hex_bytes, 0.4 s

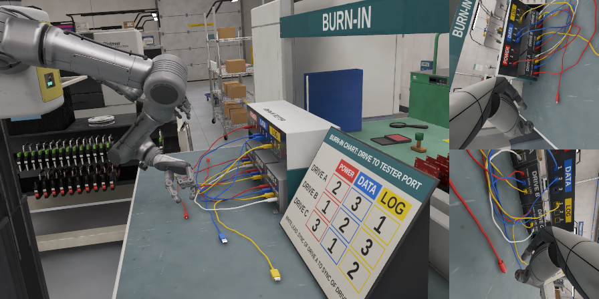R -156 459 1100, 22 74 -64, 96 -7 25, 12, tips 15 31 135, 16 71 135, 7 47 80, -11 44 72. L -201 316 1656, 28 82 50, -88 0 48, 15, tips 15 -29 135, 16 -73 136, 7 -47 80, -11 -44 71. Base. Camera 523, -2 28 96, 100 7 0

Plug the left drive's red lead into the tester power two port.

8177E482D80C826826E2E800800800800800800800800800800800800800800800800800800DC1800800800800800800800800800800800800800800800
